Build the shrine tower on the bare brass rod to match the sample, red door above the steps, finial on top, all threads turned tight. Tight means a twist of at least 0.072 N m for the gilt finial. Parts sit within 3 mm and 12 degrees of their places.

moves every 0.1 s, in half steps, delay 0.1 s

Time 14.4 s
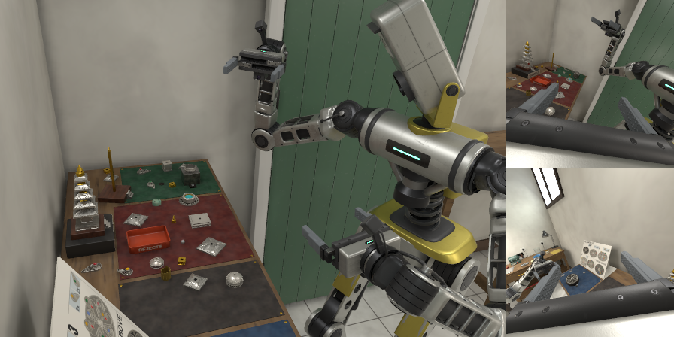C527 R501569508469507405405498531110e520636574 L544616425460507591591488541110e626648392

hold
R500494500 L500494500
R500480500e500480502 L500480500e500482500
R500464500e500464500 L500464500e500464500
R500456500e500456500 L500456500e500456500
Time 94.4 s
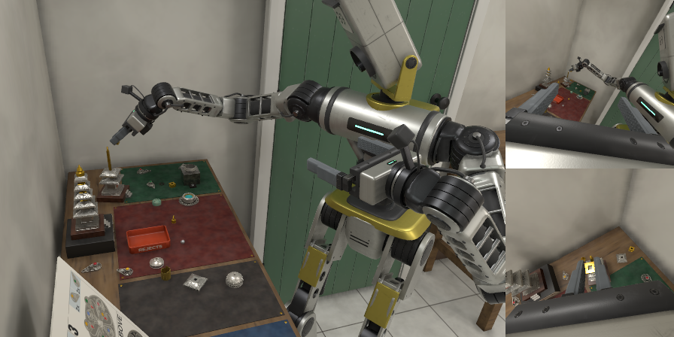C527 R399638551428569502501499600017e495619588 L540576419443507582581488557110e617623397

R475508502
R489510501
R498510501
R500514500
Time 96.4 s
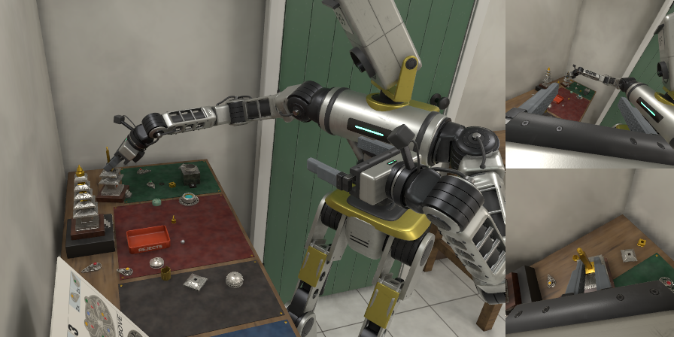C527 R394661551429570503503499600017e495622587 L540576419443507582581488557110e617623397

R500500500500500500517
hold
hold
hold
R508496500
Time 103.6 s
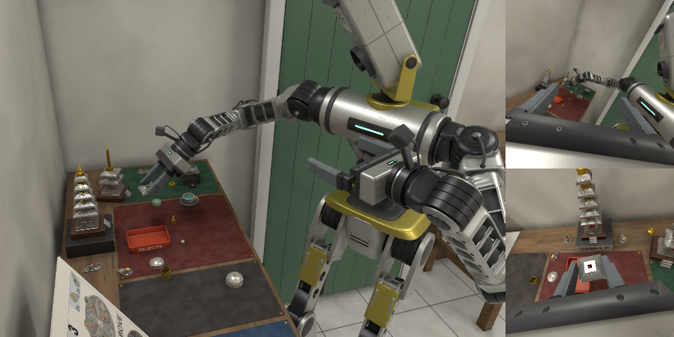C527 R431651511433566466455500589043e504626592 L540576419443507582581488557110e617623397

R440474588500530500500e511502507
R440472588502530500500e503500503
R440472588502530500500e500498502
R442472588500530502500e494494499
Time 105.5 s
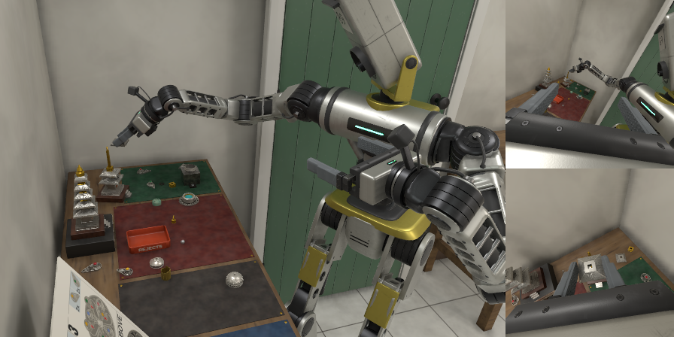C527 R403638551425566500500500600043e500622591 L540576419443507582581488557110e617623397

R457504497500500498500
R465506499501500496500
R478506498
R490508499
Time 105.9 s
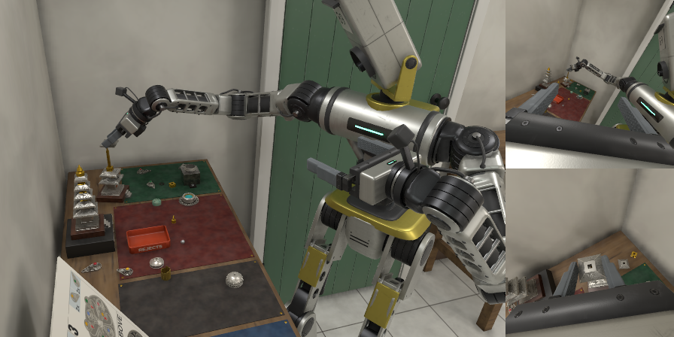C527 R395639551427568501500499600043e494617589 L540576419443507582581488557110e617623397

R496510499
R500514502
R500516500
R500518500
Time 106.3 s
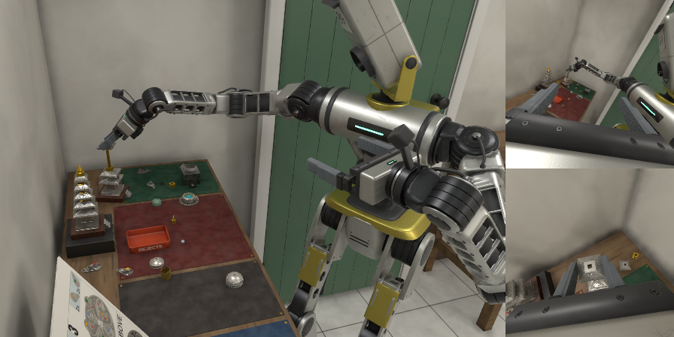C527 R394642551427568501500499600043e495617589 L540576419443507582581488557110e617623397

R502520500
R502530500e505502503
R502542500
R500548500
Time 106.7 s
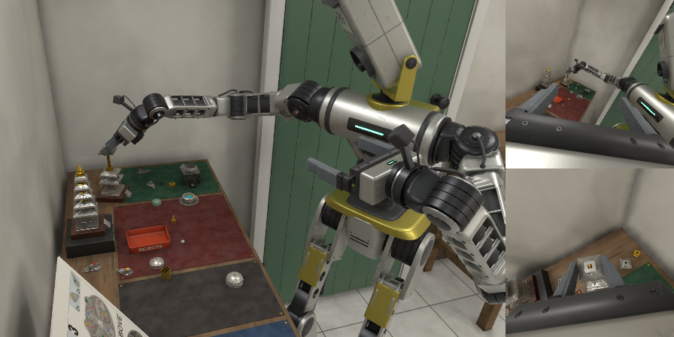C527 R394648551427568501500499600043e496618589 L540576419443507582581488557110e617623397

R500548500
R500538500
R502528500
R502516500
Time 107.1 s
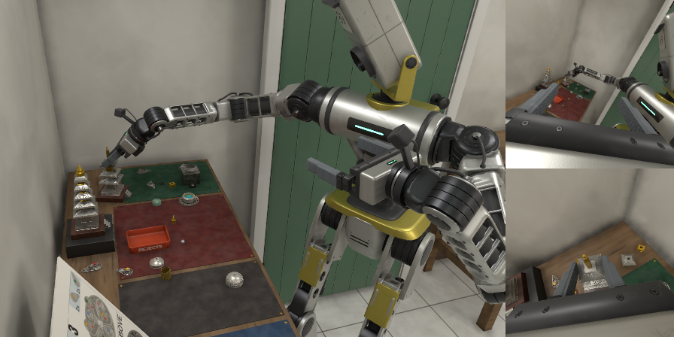C527 R394657551427568501500499600043e496621589 L540576419443507582581488557110e617623397

R500508500
hold
hold
R500502500502500500517
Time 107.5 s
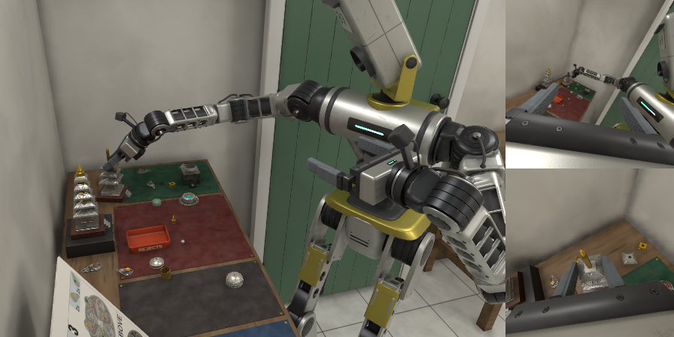C527 R394659551426568501500499600043e496621589 L540576419443507582581488557110e617623397

hold
R500500500500500500500
hold
R506494500
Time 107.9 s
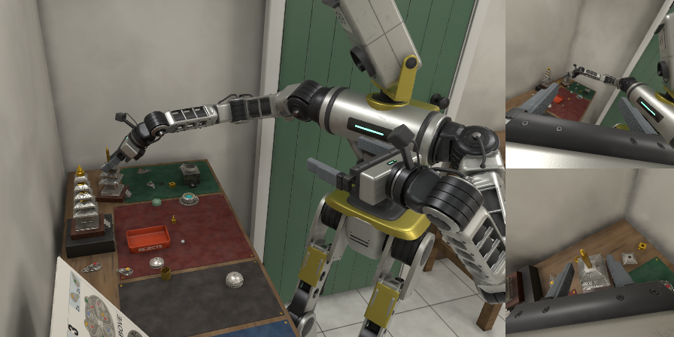C527 R394659551426568501500499600060e496621589 L540576419443507582581488557110e617623397

R518486501
R537476501500498500474
R557468502500498498500
R567476511502492492500
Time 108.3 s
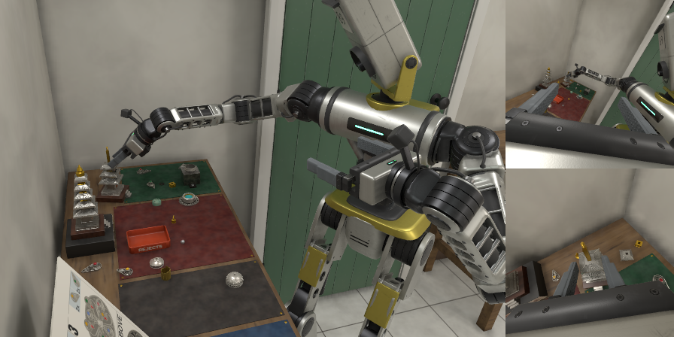C527 R402654551427568500499499600034e502624592 L540576419443507582581488557110e617623397

R566500523505482487500
R562520530506474483500
R560526532507472481500
R558528531507472479500
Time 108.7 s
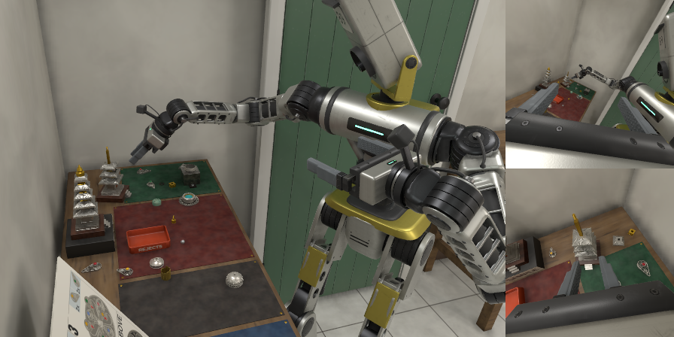C527 R418657558438578490479495598034e514626598 L540576419443507582581488557110e617623397

R556528531505474479500
R556528531505474481500e539512510
R558530531507474481500e537514508
R558528531507474481500e534512505
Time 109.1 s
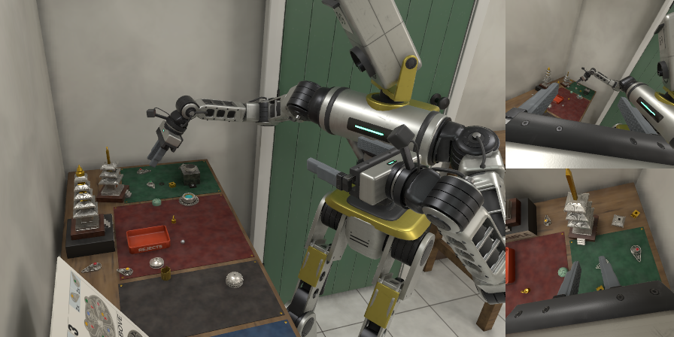C527 R429662564450585484461495592034e522628600 L540576419443507582581488557110e617623397

R558528533507472479500e531516500
R556528533507474481500e527510501
R552524530504476483500e523512500
R543520526504480485500e516514496
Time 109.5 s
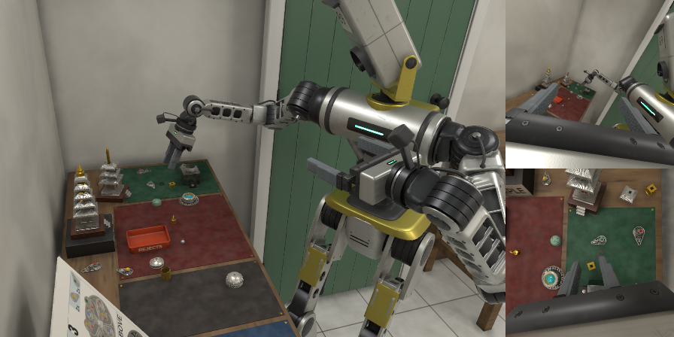C527 R443669572468592479442498581034e529630601 L540577419443507582581488557110e617623397

R529514518502486490500e509506498
R516508510503492495500e506498501
R509504504
R504502501500498498500
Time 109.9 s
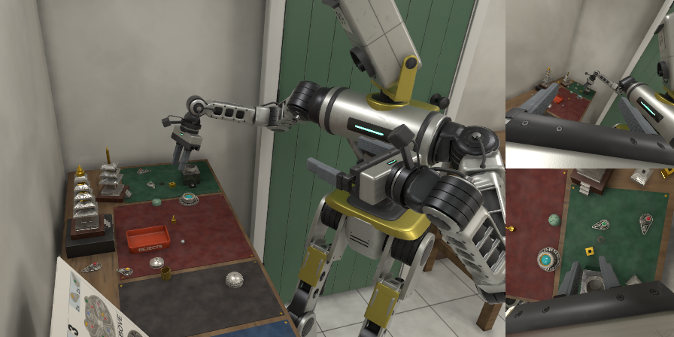C527 R446670574473594479437499578034e531631600 L540576419443507582581488557110e617623397

hold
hold
hold
R493510496
R488520491
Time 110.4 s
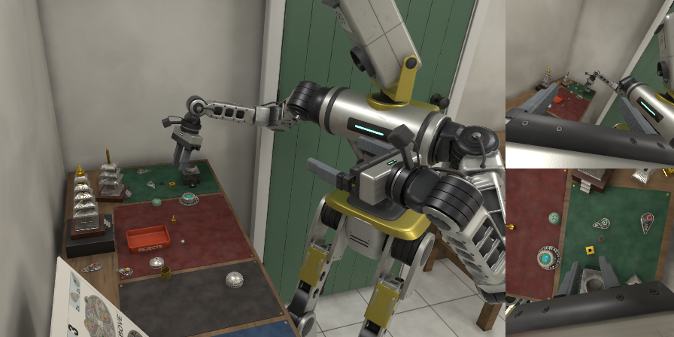C527 R446670574473594479437500578034e530631600 L540576419443507582581488557110e617623397

R481534485
R475544483
R481548487
R490544491
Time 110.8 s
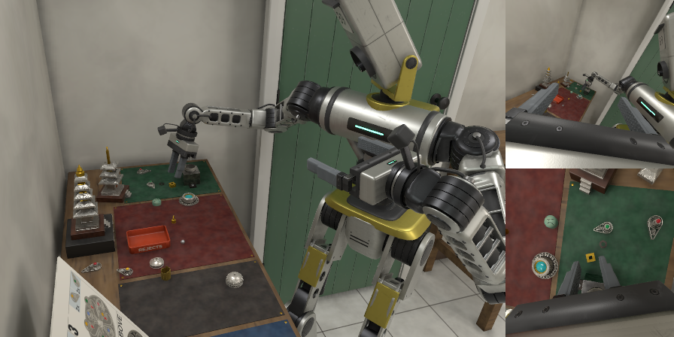C527 R442679571474594479437500578034e526633598 L540576419443507582581488557110e617623397

R497534497
R500522500
R500512500
R500504500
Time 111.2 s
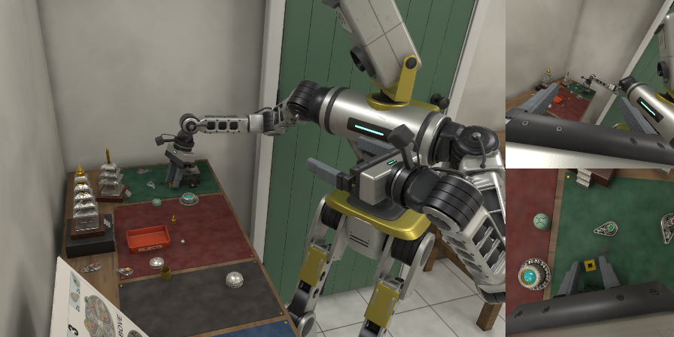C527 R441685570474594479437500578034e526634597 L540576419443507582581488557110e617623397

hold
hold
R500500500500498500475
hold
hold
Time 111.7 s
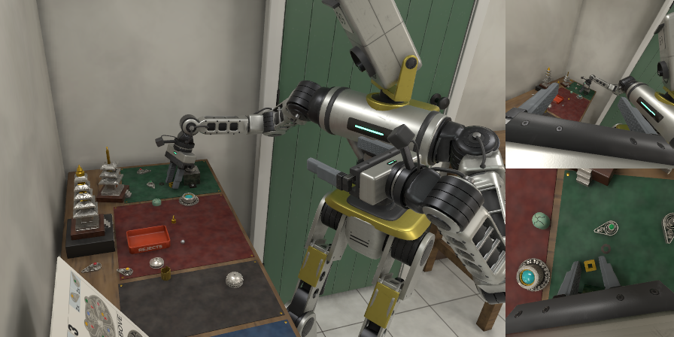C527 R441686570474594479436500577020e526634597 L540576419443507582581488557110e617623397

hold
R500492500
R500480500
R500464500
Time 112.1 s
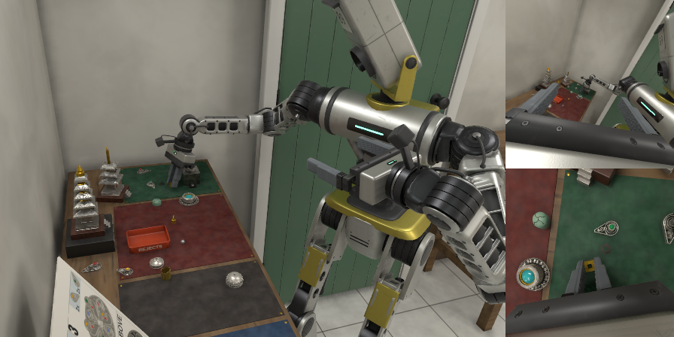C527 R441684570474594479436500577017e526634598 L540576419443507582581488557110e617623397

R500450500
R500448500
R500458500
R500474500
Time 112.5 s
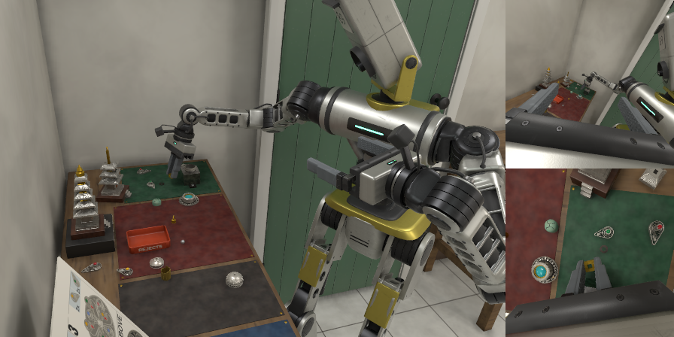C527 R441674570473594479436499577017e525631599 L540576419443507582581488557110e617623397

R500488500
hold
hold
hold
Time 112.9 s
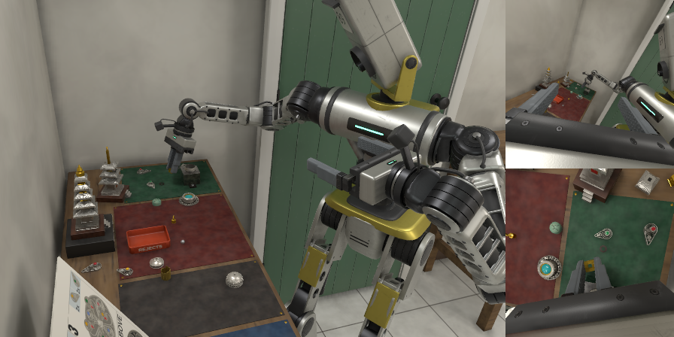C527 R441672570474594479436500577017e525630599 L540576419443507582581488557110e617623397

R499502498
R494502492500502500500
R484502481500506500500e482510489
R474500466500508500500e471514482
R466498456500510500500e460510477
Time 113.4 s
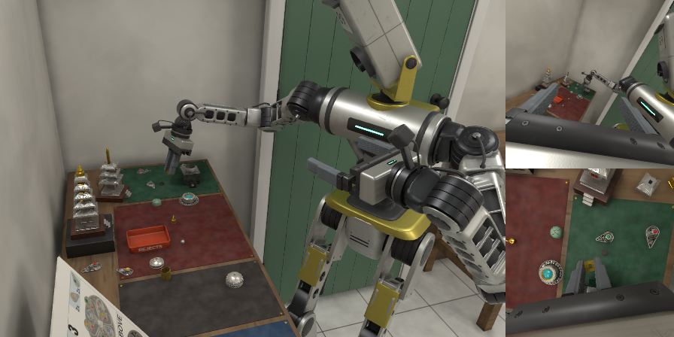C527 R438672566473594479439500579017e521632597 L540576419443507582581488557110e617623397

R458492448500514500500e449506474
R448484443500516500500e440500470
R444474444500520500500e434494467
R441462448500524502500e433486464
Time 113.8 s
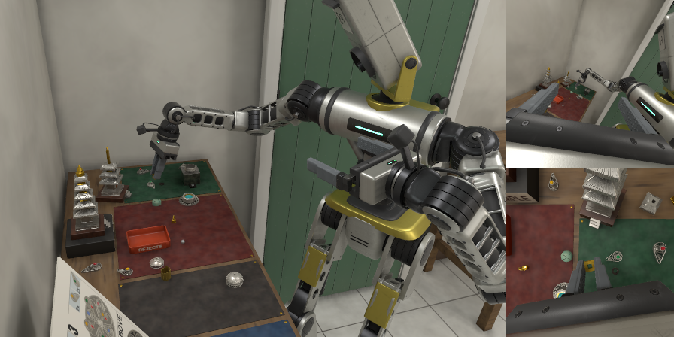C527 R427669554471594483450500586017e508632591 L540576419443507582581488557110e617623397

R441454458500526502500e433478464
R442444469500528500500e436468467
R445438482500532500500e442462471
R450434493500532500500e449458474
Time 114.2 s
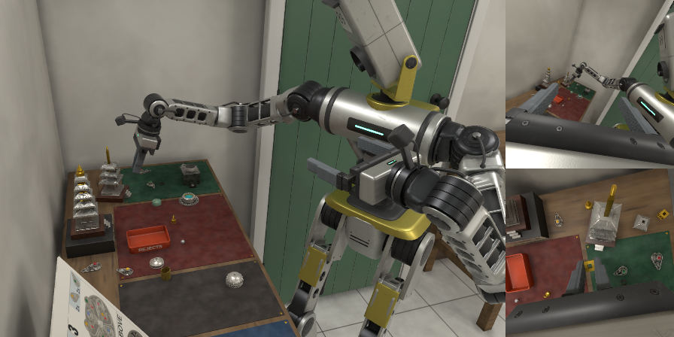C527 R414657547468594490470500595017e494625583 L540576419443507582581488557110e617623397

R458436504500532500500e458458479
R464440511500530502500e467460483
R473448516500526502500e476464490
R480458515500520500500e481468493
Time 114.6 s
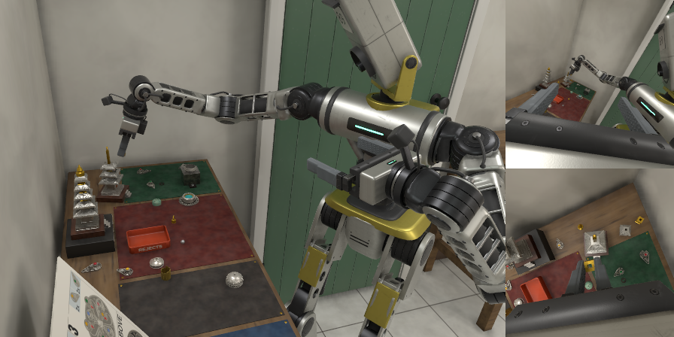C527 R406644549466594498492500600017e486616580 L540576419443507582581488557110e617623397

R486468513500516500500e487476495
R492478508500510500500
R497490505500504500500
hold
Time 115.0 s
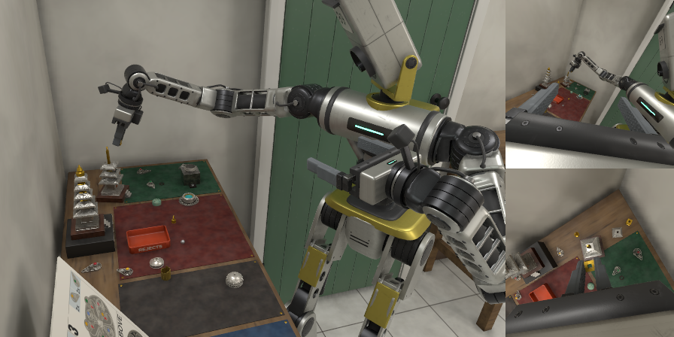C527 R404639551466594500501500600017e484612579 L540576419443507582581488557110e617623397

hold
hold
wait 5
R490502498
R480502499
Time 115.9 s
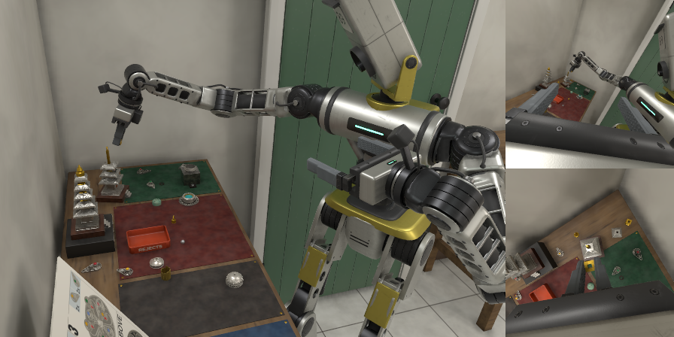C527 R403639551466594500501500600017e484612579 L540576419443507582581488557110e617623397

R469500500502502499500
R463502501
R467504502
R477508500500500500500
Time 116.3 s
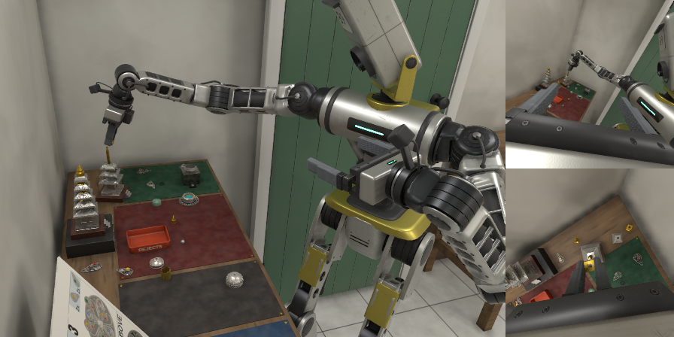C527 R396640551467595502501499600017e479609573 L540576419443507582581488557110e617623397

R490508499
R498510500
R500512500
R500514500
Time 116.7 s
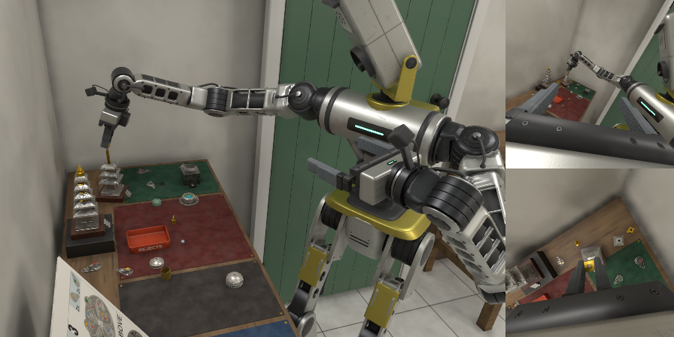C527 R395642551467594502502499600017e479609572 L540576419443507582581488557110e617623397

R500518500
R500520500
R502526500
R502532500
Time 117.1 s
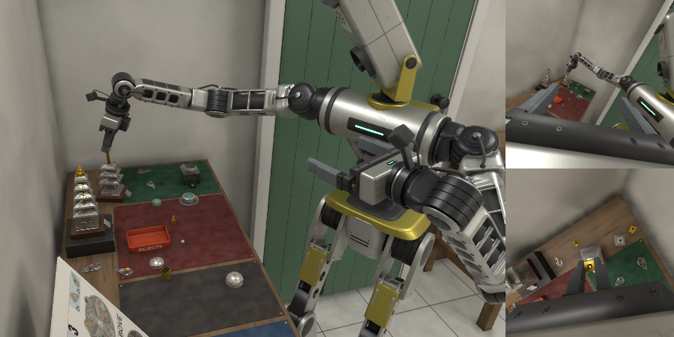C527 R395647551467595502502499600017e480611573 L540576419443507582581488557110e617623397

R500538500
R500538500
R500530500
R500522500
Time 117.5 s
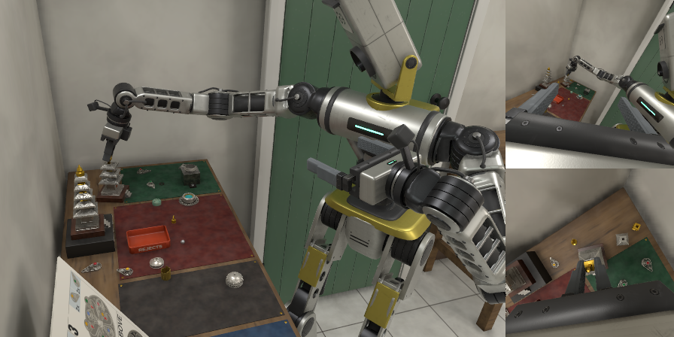C527 R395654551467595502502499600017e481613573 L540576419443507582581488557110e617623397

R500512500
R500506500
hold
hold
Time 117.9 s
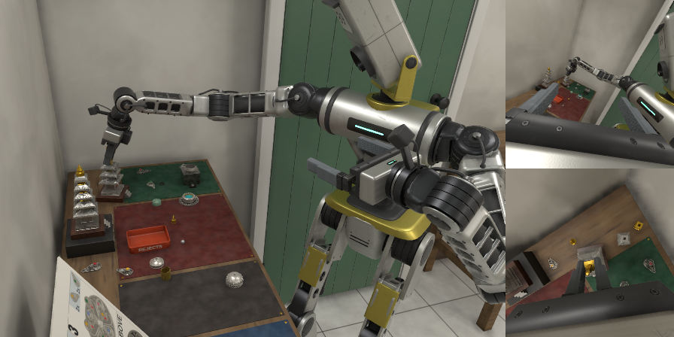C527 R395656551467595502502499600017e481614573 L540576419443507582581488557110e617623397

hold
R500500500500500498517
hold
hold
hold
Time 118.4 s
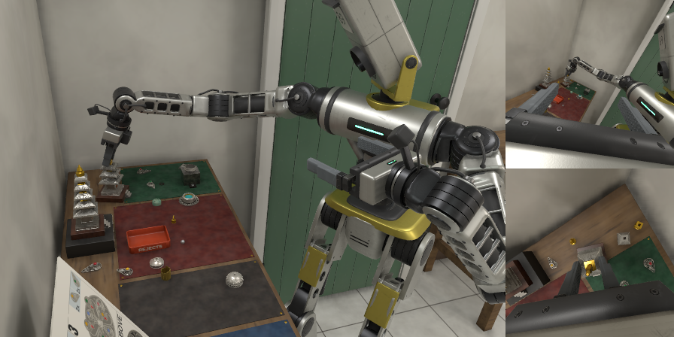C527 R395656551468595502502498600034e481614573 L540576419443507582581488557110e617623397

R508496502
R520486501
R531476502501500502519e520494534
R541472502501500504500e528510536
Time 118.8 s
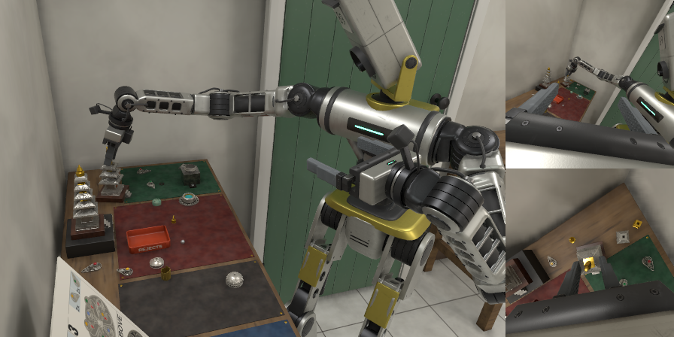C527 R398654551468595502502498600036e483613577 L540576419443507582581488557110e617623397

R544470507499500506500e534522536
R538476514499500512500
R526486529500500523500
R514494543500500531500
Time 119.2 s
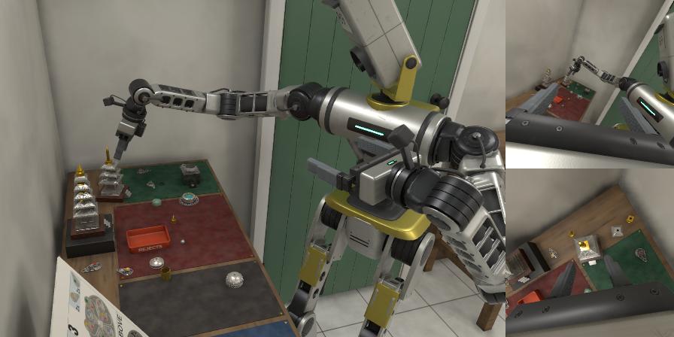C527 R406648554460591502501499600053e492621584 L540576419443507582581488557110e617623397

R506496549499498535500
R500504549499498535500
R489520551499500535500
R476538552500500533500
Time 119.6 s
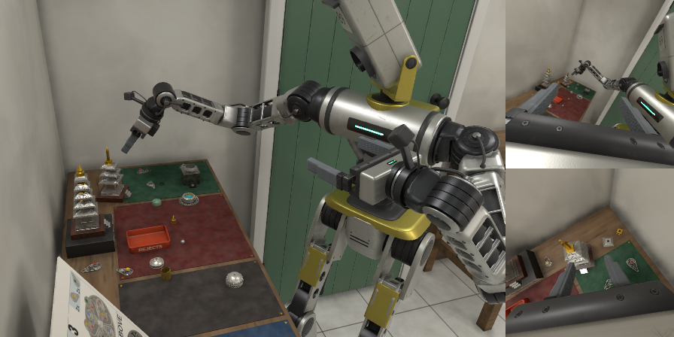C527 R407648564437578501501500600053e506634587 L540576419443507582581488557110e617623397

R460556552501500529500
R449566545500500523500
R447570536499500518500
R456560528501500513500
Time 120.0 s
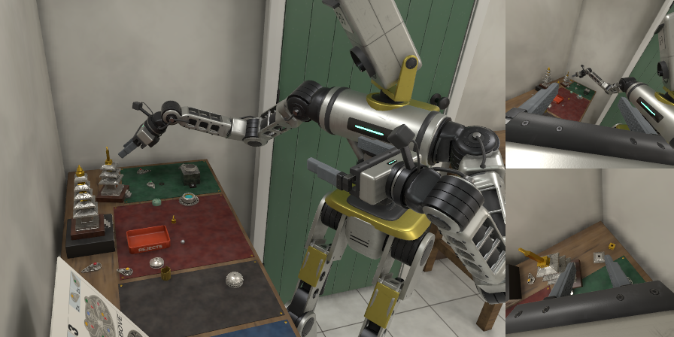C527 R398661575423564501501500600053e510641585 L540576419443507582581488557110e617623397

R468542519502500509500
R481522510
R489512503500500502500
hold
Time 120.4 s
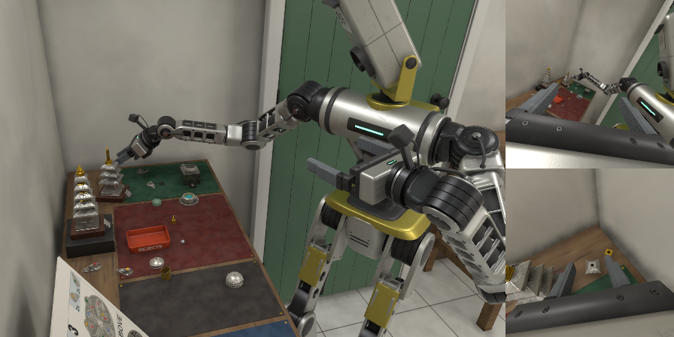C527 R392669579420560501501499600053e508641583 L540576419443507582581488557110e617623397

hold
hold
hold
R494510499500500500503
R486522498
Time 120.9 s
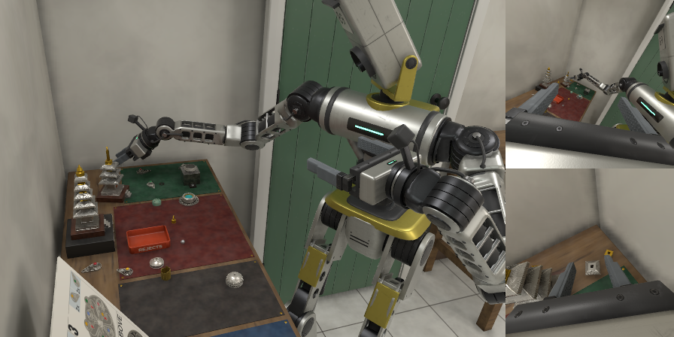C527 R392669579419559501501499600053e508641582 L540576419443507582581488557110e617623397

R476536498500498502500
R470546496
R478548498
R490544499
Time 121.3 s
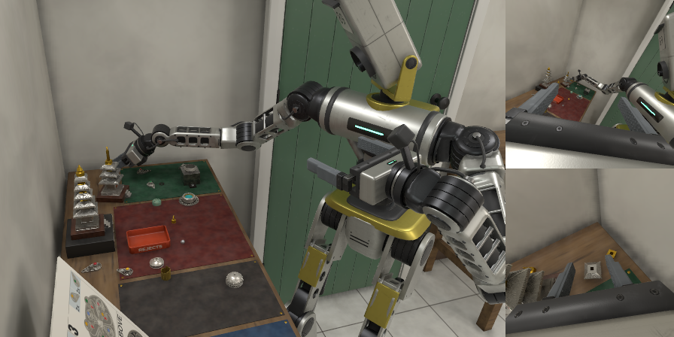C527 R386678578419559500500500600056e502641578 L540576419443507582581488557110e617623397

R498534500
R500522500
R500512500
R500506500
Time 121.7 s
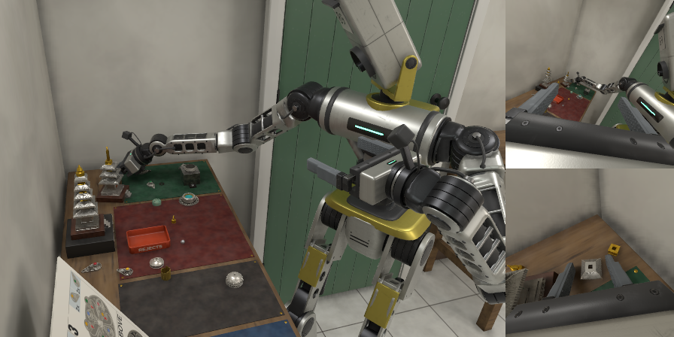C527 R385685578419559500500500600056e501642576 L540576419443507582581488557110e617623397

hold
hold
R500500500498500500471
hold
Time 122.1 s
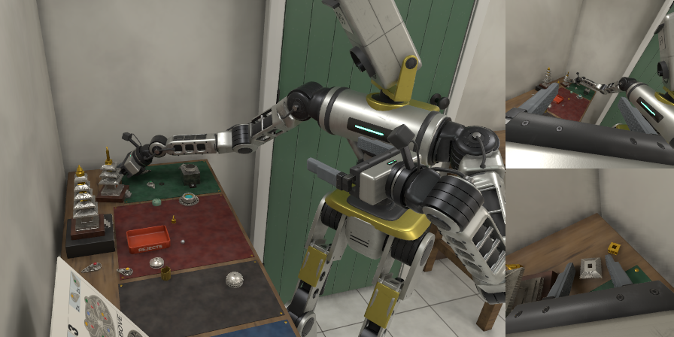C527 R385685578419559500500500600046e501641576 L540576419443507582581488557110e617623397

R500500500500500500500
hold
R500490500
R500474500
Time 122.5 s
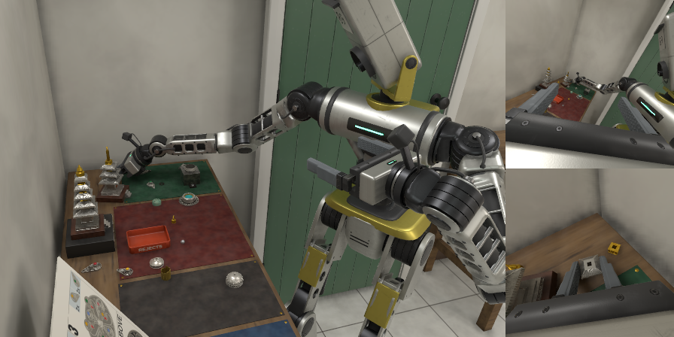C527 R385684578419559500500500600036e501641576 L540576419443507582581488557110e617623397

R502450499
R510426494
R523412483
R540412473
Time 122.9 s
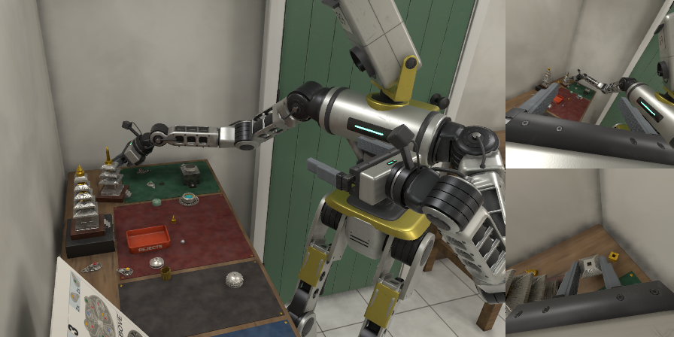C527 R388669576419559500500500600036e505640581 L540576419443507582581488557110e617623397

R550416465
R555418463
R556420461
R556420459
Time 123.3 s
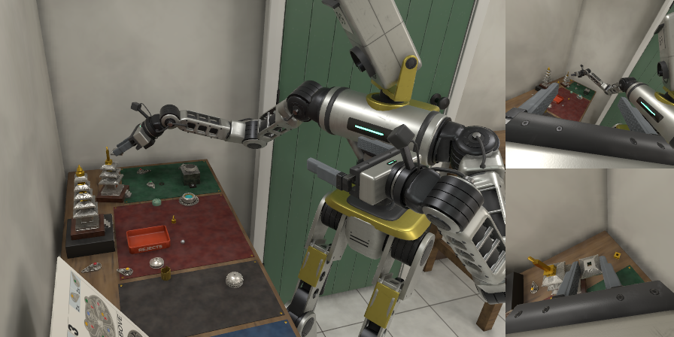C527 R400651568419558500500500600036e511641585 L540576419443507582581488557110e617623397

R542430449
R519444433
R500464434
R490484452
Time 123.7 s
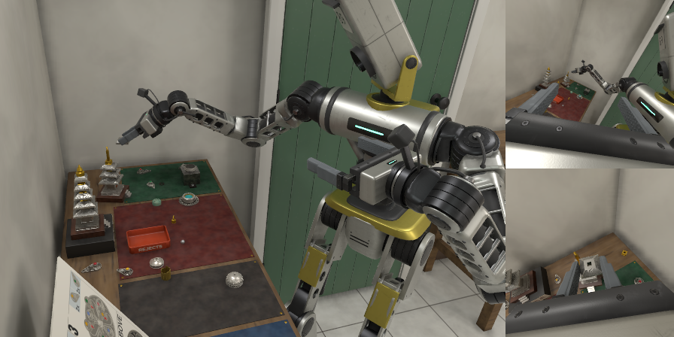C527 R405638556419559500500500600036e507639585 L540576419443507582581488557110e617623397

R489496470
R491500485
R496500493
hold
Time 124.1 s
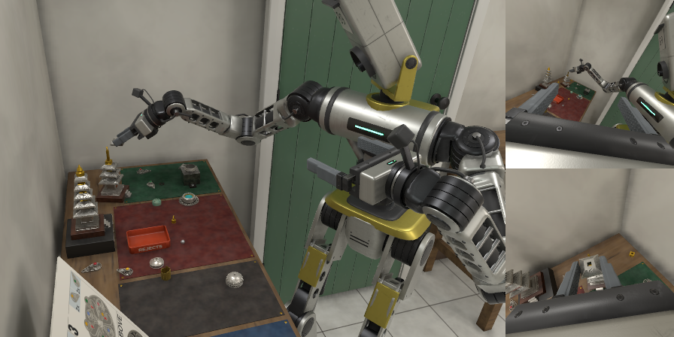C527 R403638551419559500500500600036e504637584 L540576419443507582581488557110e617623397

hold
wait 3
R484502500500504498500
R465504499502506499500
R459506500502506499500
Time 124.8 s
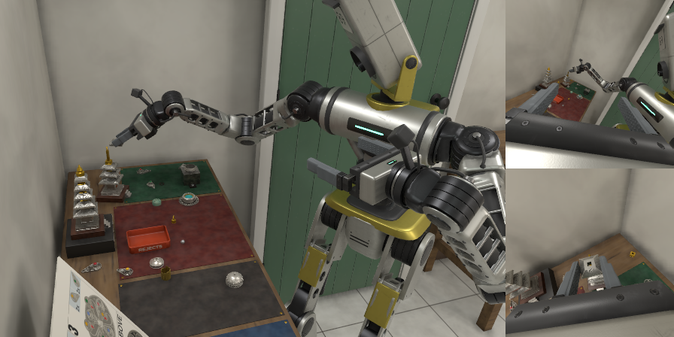C527 R401638551420559501502500600036e501635582 L540576419443507582581488557110e617623397

R465508501500506498500
R481508501
R494510499
R500514498
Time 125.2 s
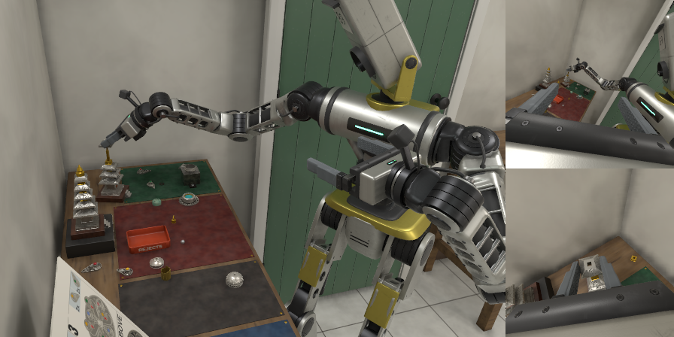C527 R395640551420560504505499600036e498634581 L540576419443507582581488557110e617623397

R500516500
R502518500
R502522500
R500532500
